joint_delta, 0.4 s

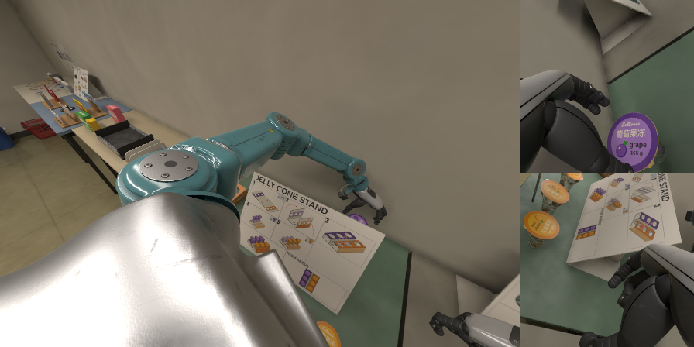R joints 54 28 -52 103 76 -88 -37, 411 -79 233, 2 -14 -99, -12 98 -14, 42, tips 15 8 118, 15 86 118, 6 44 74. L joints 80 39 -108 63 119 -30 -42, 579 244 126, 0 1 -100, -67 74 1, 92, tips 15 7 124, 21 -100 125, 4 -100 125. Torso joints 398. Base. Head 64 42. Camera 77 75 681, 32 66 -68, 90 -44 0

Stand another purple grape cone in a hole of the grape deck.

R500500500499500500499501t500500500i500500500m500500500 L471487516474504507478498t500498500i500502500m500501500 B500500500
